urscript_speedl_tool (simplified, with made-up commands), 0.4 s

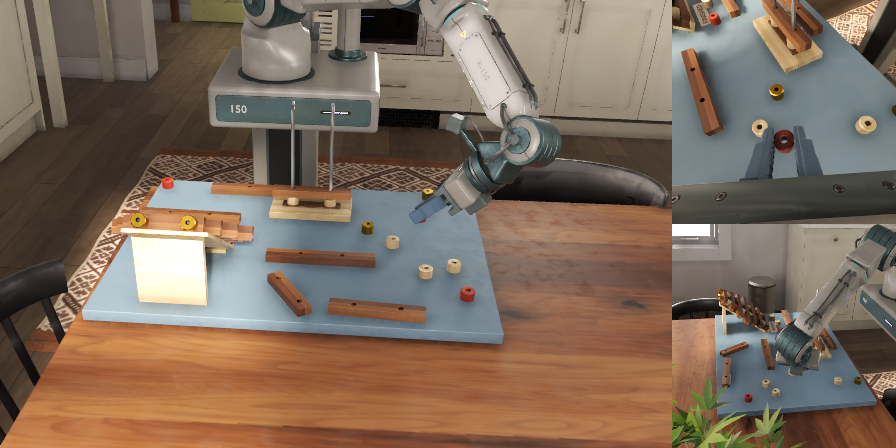R 157 563 1076, -63 71 32, 45 0 89, 19. Camera 1402, 1 48 88, 100 -3 0

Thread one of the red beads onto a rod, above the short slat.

speedl(in_tool([0.209, -0.010, 0.026, -0.50, 0.01, 0.50]), a=5)
rq_move(255)
